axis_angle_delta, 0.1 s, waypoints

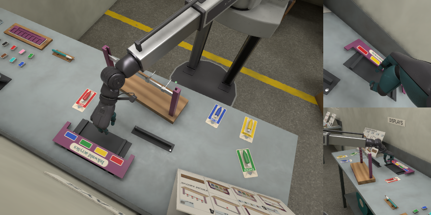R 874 -214 67, 2 1 -100, 100 6 3, 13, tips 15 25 122, 15 71 123, 7 36 86, -8 31 78, -18 32 70. Base. Camera 1036 84 820, -42 -19 -89, -49 87 5

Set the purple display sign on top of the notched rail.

position: 0.4 0.2 -0.5; rotation: 0.20 -0.97 0.11 0.5; gripper: 1.3; thumb: 0.0 0.1 0.0; index: 0.0 0.0 0.0; middle: 0.0 0.0 0.0; ring: 0.0 0.0 -0.1; little: 0.0 0.0 0.1
base: 0.0 0.0 0.0
